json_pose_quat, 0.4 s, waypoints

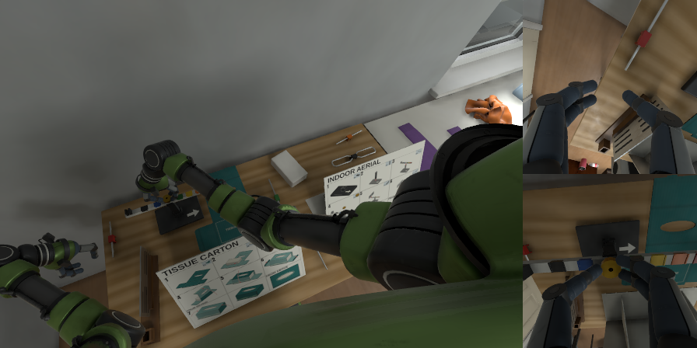R 546 164 936, 0 -1 -100, 4 -100 1, 20, tips 0 -19 144, 12 17 146, -12 18 146. L 437 458 891, 0 0 -100, 38 -92 0, 36, tips 0 27 145, 12 -26 146, -12 -26 146. Base. Camera 97 -22 1708, 47 -18 -87, -36 -93 0
{"right": {"position": [0.546, 0.164, 0.936], "rotation": [0.005, 1.000, 0.022, -0.001], "gripper": 0.020, "thumb": [0.000, -0.019, 0.144], "index": [0.012, 0.017, 0.146], "middle": [-0.012, 0.018, 0.146]}, "left": {"position": [0.437, 0.458, 0.891], "rotation": [0.001, 0.981, 0.196, -0.002], "gripper": 0.036, "thumb": [0.000, 0.027, 0.145], "index": [0.012, -0.026, 0.146], "middle": [-0.012, -0.026, 0.146]}, "base": [0.000, 0.000, 0.000]}

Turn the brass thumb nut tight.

{"right": {"position": [0.546, 0.165, 0.937], "rotation": [0.002, 0.942, -0.335, 0.002], "gripper": 0.005, "thumb": [0.000, -0.016, 0.143], "index": [0.012, 0.015, 0.145], "middle": [-0.012, 0.016, 0.145]}}
